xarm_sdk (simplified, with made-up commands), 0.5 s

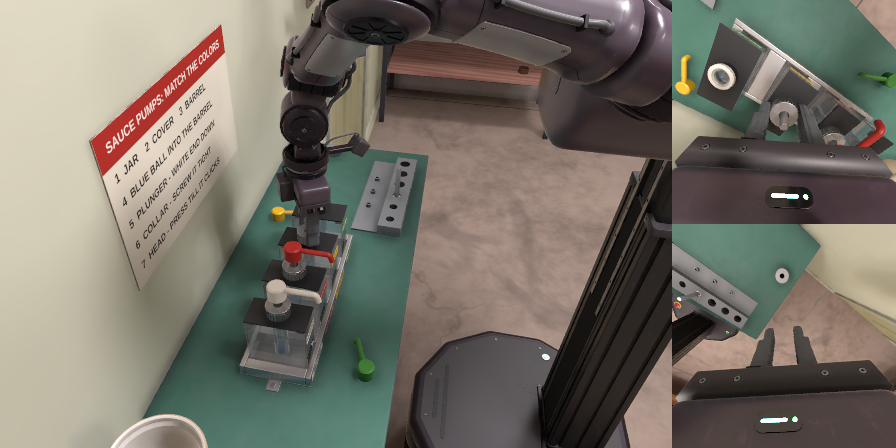R 485 -343 991, 0 1 -100, 65 -76 0, 25. L 470 138 865, 0 0 -100, -49 87 0, 36. Base. Camera 277 792 1434, 17 -76 -63, -98 -22 0
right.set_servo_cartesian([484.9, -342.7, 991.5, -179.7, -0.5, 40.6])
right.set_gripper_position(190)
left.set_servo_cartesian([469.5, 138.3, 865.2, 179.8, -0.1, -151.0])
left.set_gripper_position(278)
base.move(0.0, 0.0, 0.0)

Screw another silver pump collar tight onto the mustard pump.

right.set_servo_cartesian([485.3, -342.9, 991.2, -179.7, -0.5, 40.6])
left.set_servo_cartesian([470.4, 137.2, 864.4, 179.9, 0.4, -152.4])
left.set_gripper_position(383)
